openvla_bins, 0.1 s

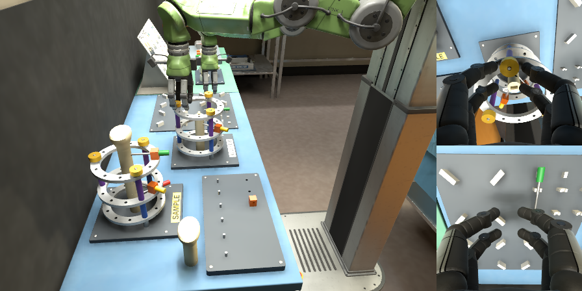R -35 -236 1265, 0 84 55, 11 54 -83, 24, tips 18 -20 147, 18 20 146, -18 21 146, -18 -20 146. L -110 -132 926, 0 84 54, 11 -54 84, 33, tips 18 25 147, 18 -24 147, -18 -24 147, -18 24 146. Base. Camera 564, 0 -84 -54

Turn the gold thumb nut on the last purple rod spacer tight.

128 128 128 128 128 128 50 128 128 128 128 128 128 128 128 128 128 128 128 127 127 129 129 110 116 47 128 127 128 128 129 128 128 129 128 128 127 128 128 128 128
